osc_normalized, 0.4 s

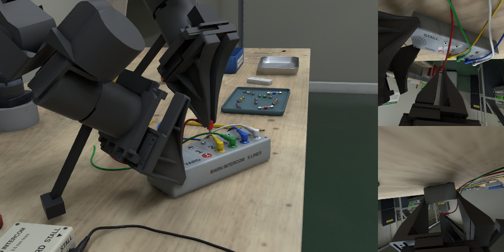R 398 -173 29, 43 70 -57, -84 54 2, 65. L 444 -122 88, 57 -32 -76, 46 89 -2, 8. Camera 608 -634 272, -33 88 -34, 94 33 -4

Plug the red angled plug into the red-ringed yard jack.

[0.000, 0.000, 0.000, -0.002, -0.003, 0.002, -0.46, -0.019, -0.025, -0.068, 0.072, 0.059, -0.150, 1.00]
